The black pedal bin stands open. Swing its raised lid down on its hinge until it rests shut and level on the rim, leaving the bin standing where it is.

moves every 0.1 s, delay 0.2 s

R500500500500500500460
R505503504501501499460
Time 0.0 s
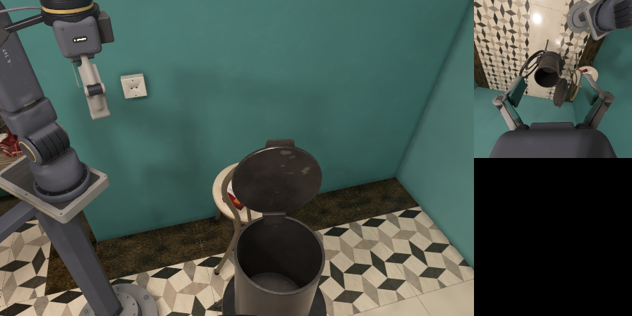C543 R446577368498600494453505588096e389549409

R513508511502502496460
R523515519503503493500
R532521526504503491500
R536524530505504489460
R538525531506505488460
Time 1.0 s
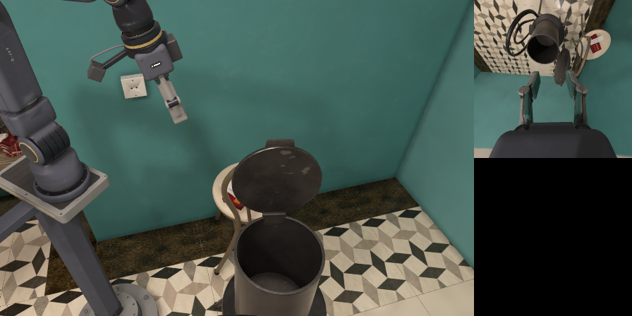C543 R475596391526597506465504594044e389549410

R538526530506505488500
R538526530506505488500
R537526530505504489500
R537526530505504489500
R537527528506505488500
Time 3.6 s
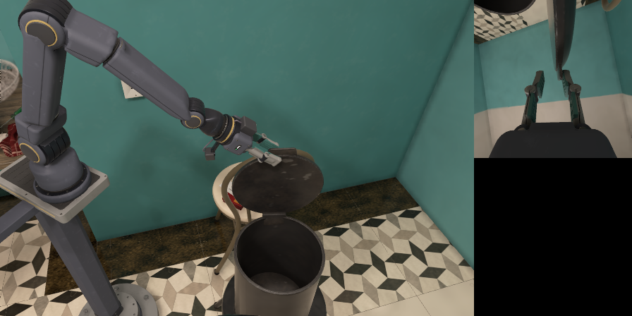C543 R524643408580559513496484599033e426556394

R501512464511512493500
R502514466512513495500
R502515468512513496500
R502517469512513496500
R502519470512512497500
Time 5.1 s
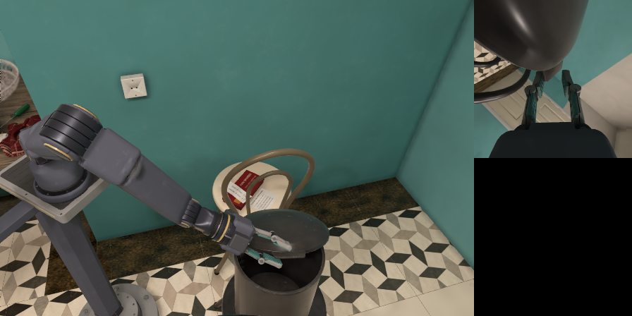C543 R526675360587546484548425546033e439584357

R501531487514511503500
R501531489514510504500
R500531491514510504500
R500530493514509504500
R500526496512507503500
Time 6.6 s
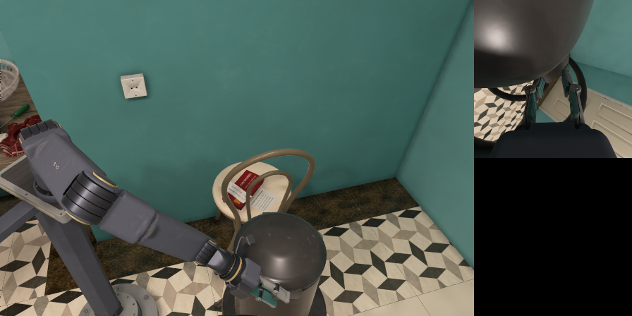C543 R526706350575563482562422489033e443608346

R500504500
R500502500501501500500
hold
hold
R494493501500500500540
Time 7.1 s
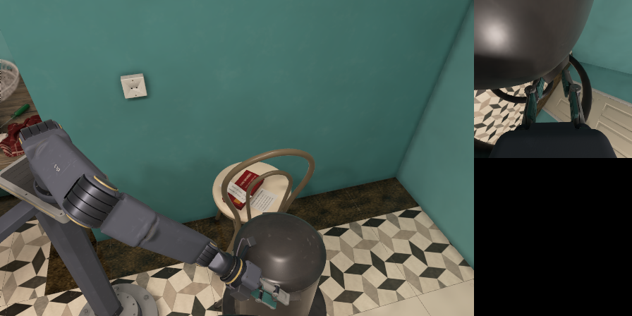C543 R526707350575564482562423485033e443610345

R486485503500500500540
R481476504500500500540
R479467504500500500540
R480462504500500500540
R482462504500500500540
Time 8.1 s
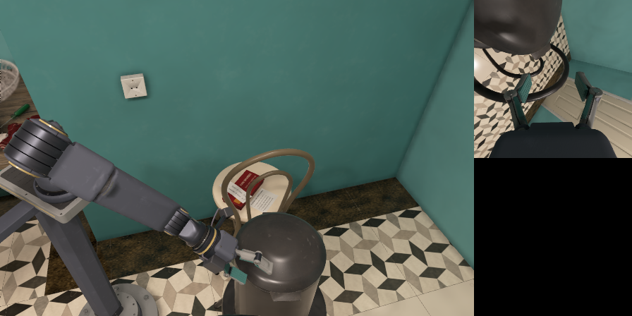C543 R512682354575564483562423485083e430585349

hold
hold
hold
hold
hold
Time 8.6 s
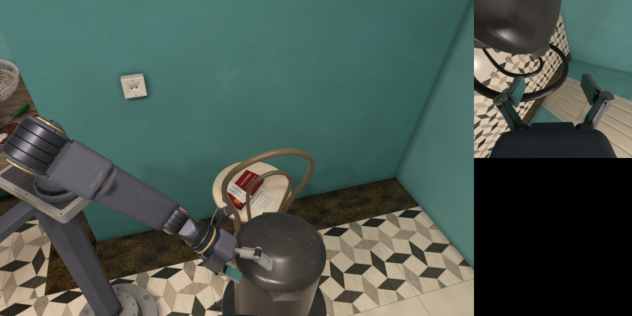C543 R512682354575564483562423485096e429584349

hold
hold
hold
hold
hold
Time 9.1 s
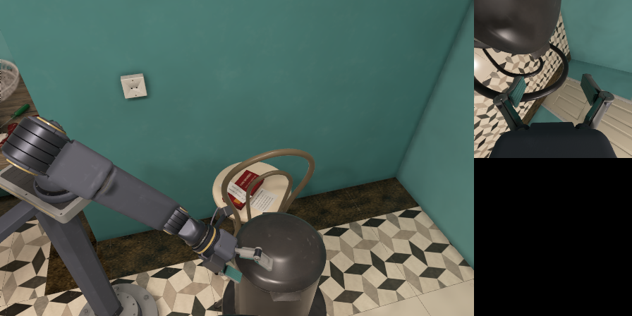C543 R512682354575564483562423485096e429584349

done
